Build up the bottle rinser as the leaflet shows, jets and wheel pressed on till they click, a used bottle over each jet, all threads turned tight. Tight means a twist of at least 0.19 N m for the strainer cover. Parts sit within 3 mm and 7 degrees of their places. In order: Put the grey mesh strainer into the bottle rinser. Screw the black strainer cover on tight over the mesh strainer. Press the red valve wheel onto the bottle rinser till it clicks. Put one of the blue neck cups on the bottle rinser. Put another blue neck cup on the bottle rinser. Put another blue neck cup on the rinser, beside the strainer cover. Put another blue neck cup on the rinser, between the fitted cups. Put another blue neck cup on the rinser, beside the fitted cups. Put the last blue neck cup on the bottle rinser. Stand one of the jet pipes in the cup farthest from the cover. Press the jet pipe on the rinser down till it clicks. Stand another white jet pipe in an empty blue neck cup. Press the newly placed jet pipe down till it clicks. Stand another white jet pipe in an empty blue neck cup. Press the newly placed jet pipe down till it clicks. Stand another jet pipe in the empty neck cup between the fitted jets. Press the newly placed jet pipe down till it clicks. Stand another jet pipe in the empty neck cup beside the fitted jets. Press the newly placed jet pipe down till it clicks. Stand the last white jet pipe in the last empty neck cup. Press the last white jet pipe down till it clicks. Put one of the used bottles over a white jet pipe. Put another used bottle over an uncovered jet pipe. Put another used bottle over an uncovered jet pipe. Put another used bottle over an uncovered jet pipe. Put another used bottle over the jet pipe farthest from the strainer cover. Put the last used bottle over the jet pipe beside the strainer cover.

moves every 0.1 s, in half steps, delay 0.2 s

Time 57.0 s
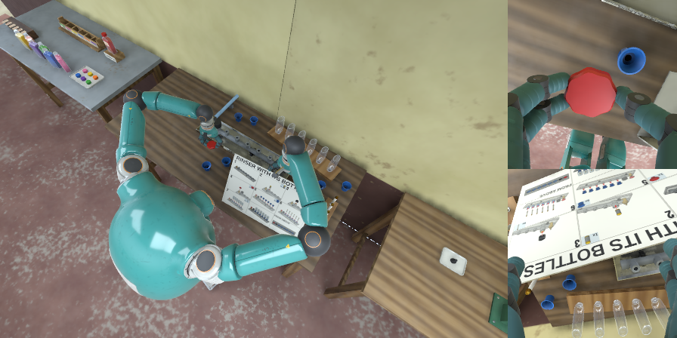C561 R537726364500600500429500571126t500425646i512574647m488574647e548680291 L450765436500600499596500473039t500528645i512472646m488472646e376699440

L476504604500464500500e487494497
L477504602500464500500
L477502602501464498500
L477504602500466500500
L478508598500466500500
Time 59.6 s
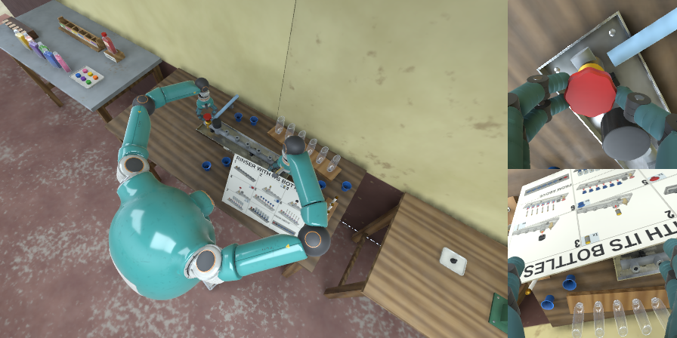C561 R537726364500600500429500571126t500425646i512574647m488574647e548680291 L438780490497600502594502533039t500528645i512472646m488472646e383708442

L500508500t500464483i500530488m500531488
L498514499t500462482i500532488m500532488
L497520497i500532487
L497524497m500532488
L497528497
L497528497t500461481i500531489
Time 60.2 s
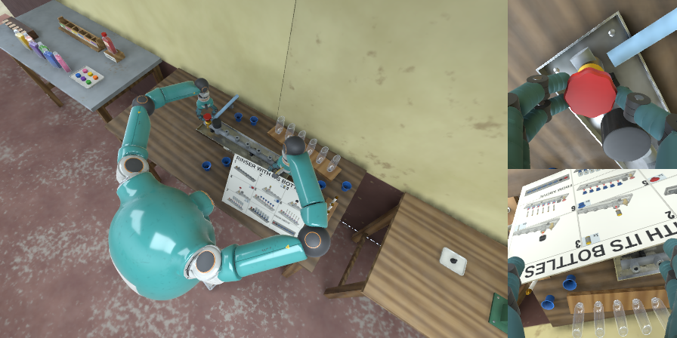C561 R537726364500600500429500571126t500425646i512574647m488574647e548680291 L438780490498600503594501533039t500528644i512472646m488472646e383709441

hold
hold
L500512500
L500498500
L502496501
hold
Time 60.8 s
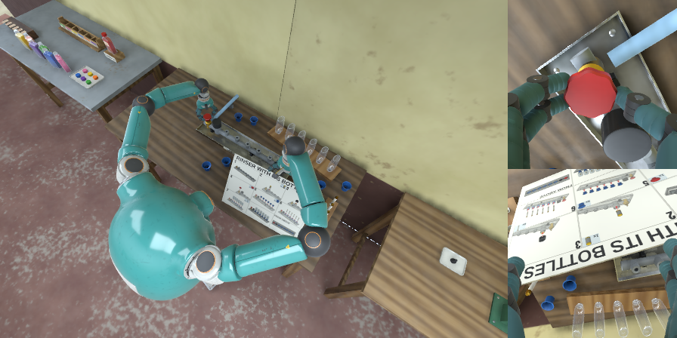C561 R537727364500600500429500571126t500425646i512574647m488574647e548680291 L438780490497600502594502533039t500528644i512472646m488472646e383709442

L500496500
hold
Lt500470488i500524492m500525492
L500496500t500489497i500509498m500509498
L500494500t500501500i500499500m500499500
L500492500t500502500i500498500m500498500
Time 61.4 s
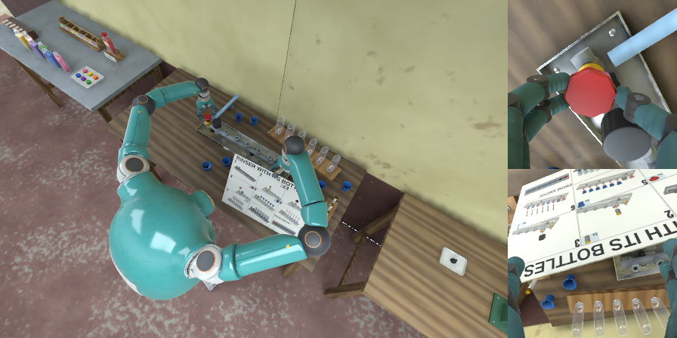C561 R537726364500600500429500571126t500425646i512574647m488574647e548680291 L438780490497600502594502533040t500528645i512472646m488471647e383709442

L500488500t500500499i500500499m500500499
L500476497t500501500i500499500m500499500
L501464487t500506500i500494500m500494500
L501462456t500507501
L502468422t500506501
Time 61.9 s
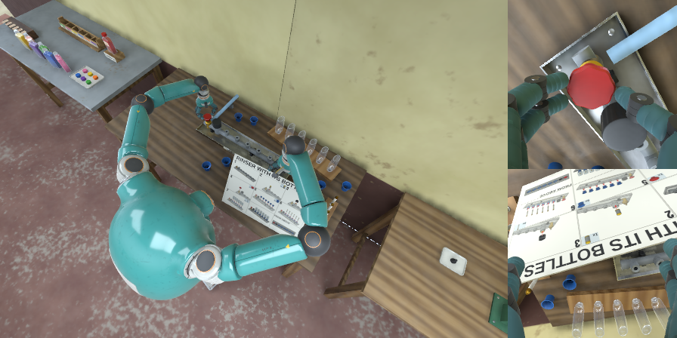C561 R537726364500600500429500571126t500425646i512574647m488574647e548680291 L438774489498600502594502533046t500532645i512469646m488468647e381706441

L502486401i500497500
L503504394498500499500
L504520392t500501500e470488492
L506528393e478492494
L506534393e487500497
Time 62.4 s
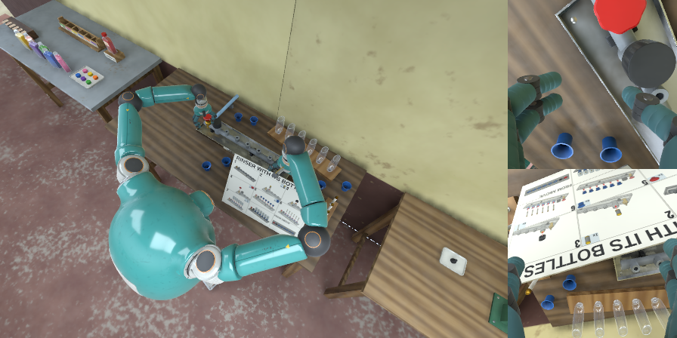C561 R537726364500600500429500571126t500425646i512574647m488574647e548680291 L439772464498600502594501533057t500537646i512463646m488463647e370701439

L503536394
L504534395497500497500
L504536395
L504532398
L505530403
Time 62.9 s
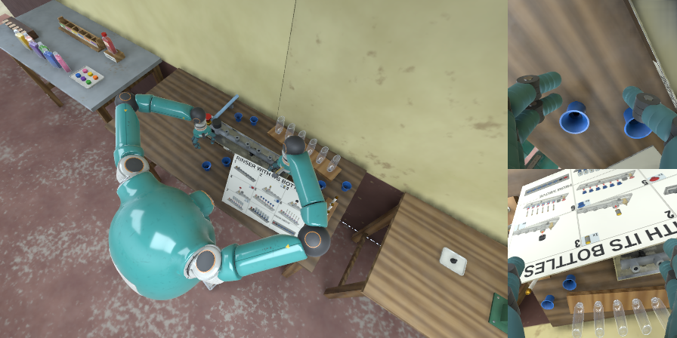C561 R537726364500600500429500571126t500425646i512574647m488574647e548680291 L440781435499600501594500533058t500538645i512463646m488463647e369702439

L503526423
L502518446498500499500
L501508472
hold
hold
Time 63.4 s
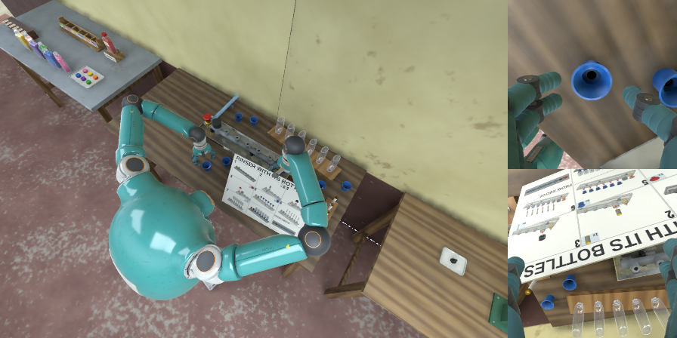C561 R537726364500600500429500571126t500425646i512574647m488574647e548680291 L441786417500600501594500533058t500538645i512463646m488463647e373707440

hold
hold
L502518501
L504534501
L503546500e513520503
L503548500t500496500i500504500m500504500
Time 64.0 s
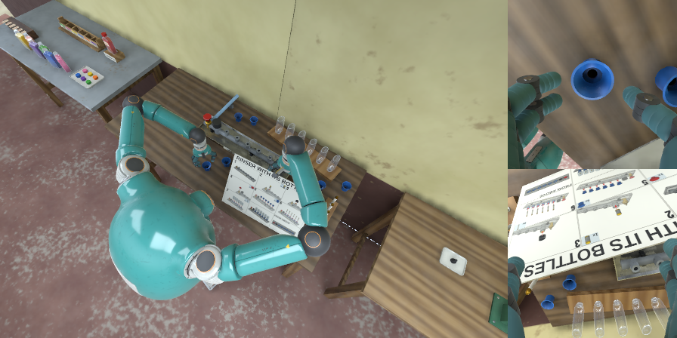C561 R537726364500600500429500571126t500425646i512574647m488574647e548680291 L441790417500600500594500533058t500538645i512463646m488463647e374709440

L502546501t500495500i500505500m500505500
L500538500t500495500i500505500m500505500
L500522500t500495500i500505500m500505500
Lt500495500i500505500m500505500
L500500500t500495500i500505500m500505500
